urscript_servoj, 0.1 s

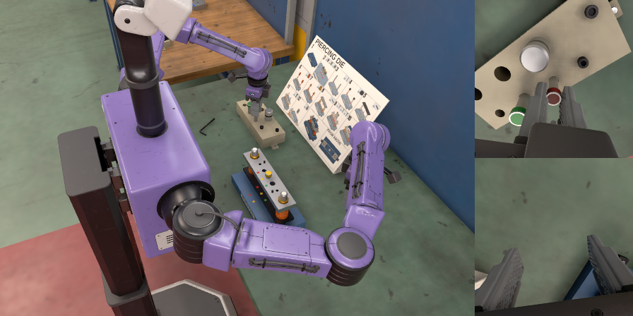R joints 84 36 97 91 -57 -115 -34, 540 -140 153, 0 0 -100, -81 -59 0, 72. L joints 121 69 43 108 -61 -83 14, 465 358 92, 0 0 -100, -69 -72 0, 17. Torso joints 812. Base. Camera -37 -735 1077, 26 65 -71, 93 -37 -1
servoj([1.4632, 0.6289, 1.6941, 1.5834, -0.9991, -2.0016, -0.5929]) # right
rq_move(60) # right
servoj([2.1161, 1.2007, 0.7469, 1.8863, -1.0614, -1.4500, 0.2438]) # left
rq_move(210) # left
set_torso([0.812])
set_base([0.000, 0.000, 0.0000])

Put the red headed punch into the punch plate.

servoj([2.1379, 1.2067, 0.7491, 1.8917, -1.0424, -1.4771, 0.2514]) # left
rq_move(254) # left
set_base([0.000, 0.000, 0.0003])
